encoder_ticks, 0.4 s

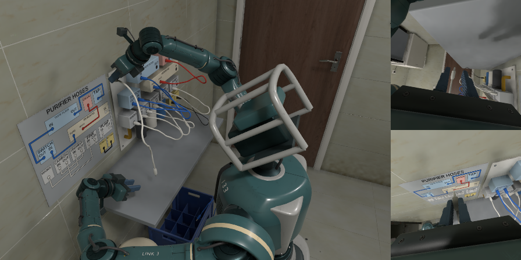R joints 136 19 -93 67 89 -88 48, 567 -109 1369, 73 -3 -68, -3 -100 2, 13. L joints 82 23 -91 71 141 -62 95, 500 -42 963, -26 -80 -53, 93 -36 9, 28. Torso joints 372. Base. Camera -11 626 1763, 30 -77 -56, -93 -37 1
3601,2266,991,2814,3065,1043,2599,13,2985,2312,1011,2852,3656,1347,3132,28,372,0,0,2048

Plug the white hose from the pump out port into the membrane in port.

3601,2266,991,2813,3065,1043,2599,0,2969,2291,1020,2880,3647,1394,3148,28,372,0,0,2048
